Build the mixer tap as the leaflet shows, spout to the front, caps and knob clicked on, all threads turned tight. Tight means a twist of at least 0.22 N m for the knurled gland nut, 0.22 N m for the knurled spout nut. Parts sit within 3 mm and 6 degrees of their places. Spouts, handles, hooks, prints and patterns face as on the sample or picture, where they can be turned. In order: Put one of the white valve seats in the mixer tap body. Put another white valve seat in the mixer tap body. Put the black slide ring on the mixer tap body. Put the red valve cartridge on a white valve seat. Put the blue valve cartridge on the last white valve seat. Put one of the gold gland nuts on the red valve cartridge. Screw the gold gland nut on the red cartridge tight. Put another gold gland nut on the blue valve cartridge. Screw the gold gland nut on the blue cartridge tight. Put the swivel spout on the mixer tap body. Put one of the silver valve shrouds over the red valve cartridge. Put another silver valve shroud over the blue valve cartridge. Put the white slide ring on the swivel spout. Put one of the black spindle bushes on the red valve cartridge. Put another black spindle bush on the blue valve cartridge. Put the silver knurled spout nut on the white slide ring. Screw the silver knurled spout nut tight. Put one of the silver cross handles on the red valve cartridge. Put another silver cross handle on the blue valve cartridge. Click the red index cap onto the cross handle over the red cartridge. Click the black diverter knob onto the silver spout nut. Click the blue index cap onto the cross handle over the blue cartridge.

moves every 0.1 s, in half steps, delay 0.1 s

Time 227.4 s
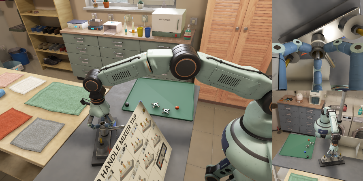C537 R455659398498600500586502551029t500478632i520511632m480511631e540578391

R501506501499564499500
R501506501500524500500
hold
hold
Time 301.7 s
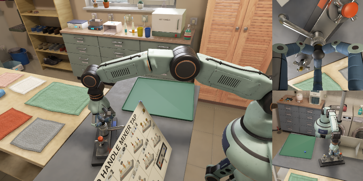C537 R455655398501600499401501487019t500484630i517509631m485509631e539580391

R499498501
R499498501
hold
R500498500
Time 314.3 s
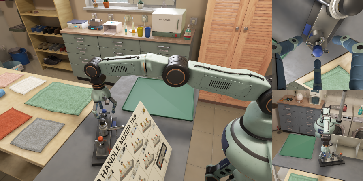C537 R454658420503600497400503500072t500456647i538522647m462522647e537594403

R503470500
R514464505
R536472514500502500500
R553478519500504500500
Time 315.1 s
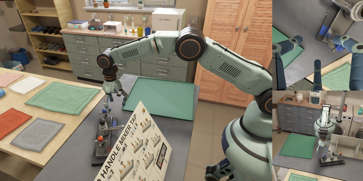C537 R474650427501600497400501503072t500456647i538522647m462522647e555557406

R621516539501506499500
R621518539501508499500
R621520539501508499500
R620520541501506499500
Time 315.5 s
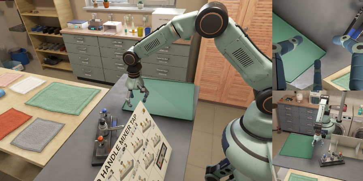C537 R501653436500600498400501508072t500456647i538522647m462522647e569543409

R620522541500508497500
R618524540500508497500
R620524541501508499500
R617524541501508499500
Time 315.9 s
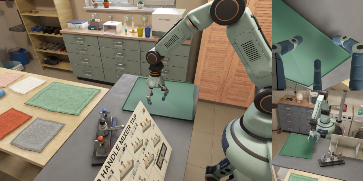C537 R528659444500600498401501514072t500456647i538522647m462522647e581536412

R617526541501508499500
R615526540501506499500
R617528541501506499500
R615528540501508499500
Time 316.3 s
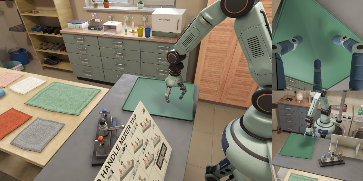C537 R550663452500600498402500519072t500456647i538522647m462522647e589533415

R615530540503508497500
R615532540503506497500
R611532538501506499500
R601532535501506499500
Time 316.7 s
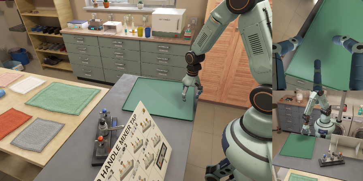C537 R579671461500600499403500524072t500456647i538522647m462522647e599533424

R579530529501506499500
R555524520501504499500
R527516511501502499500
R510508504
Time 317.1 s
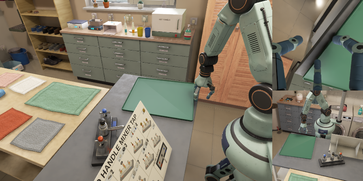C537 R594676466499600499404500528072t500456647i538522647m462522647e603536431

hold
hold
R500502500
R500516500
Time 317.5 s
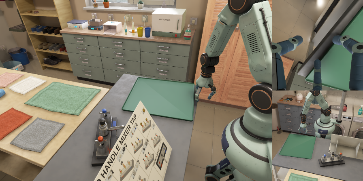C537 R595677466500600500404500528072t500456647i538522647m462522647e603536432

R497528500
R486530504
R475522507
R461512510
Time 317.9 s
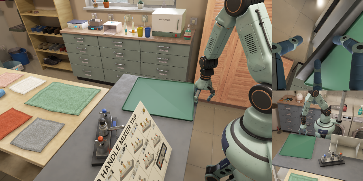C537 R594682467500600500404500528072t500456647i538522647m462522647e601539435

R453502514
R447502514i500503500m500502500
R446502515i500504500
R447500517m500503500
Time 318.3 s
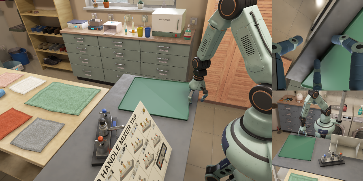C537 R583683470500600500404500528071t500456647i538520646m462520646e594542436

R447500517i501505500
R450500514
R454500512
R465500509
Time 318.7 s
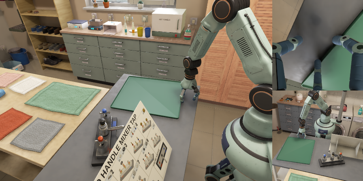C537 R572683473500600500404501528072t500456647i538522646m462522646e589545436

R478502507
R489502503
Ri501503501
Ri501503501
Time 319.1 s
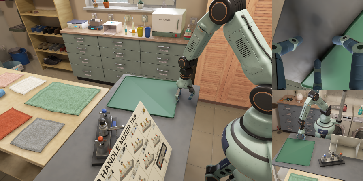C537 R568683474500600500404500528072t500456647i538522646m462522646e588546436

hold
Rm499500500
Rm500499500
R500496500
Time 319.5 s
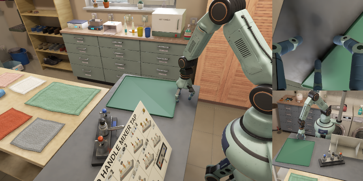C537 R568683474500600500404500528073t500456647i539523647m462523646e588546436

R500482500i500501500
R500464500
R503440497i500498500
R507424490
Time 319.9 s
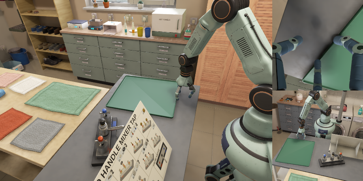C537 R568675474500600500404500528073t500456647i539524647m462522646e591541432

R518422471
R530436455
R537452447
R534468450
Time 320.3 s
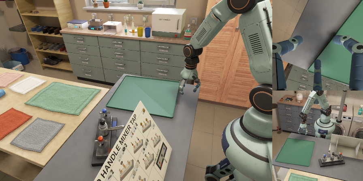C537 R573662467500600500404500528073t500456647i539523647m462522646e597532422

R525482463
R515490478
R505496491
R500498497
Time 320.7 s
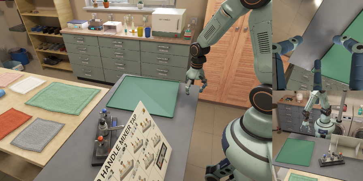C537 R578658460500600500404500528073t500456647i539523647m462522646e603527413

hold
hold
hold
hold
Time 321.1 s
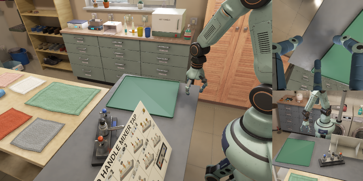C537 R577658460500600500404500528073t500456647i539523647m462522646e603527413

hold
hold
hold
hold
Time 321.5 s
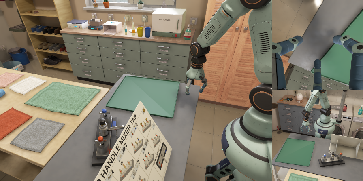C537 R577658460500600500404500528073t500456647i539523647m462522646e603527413

done
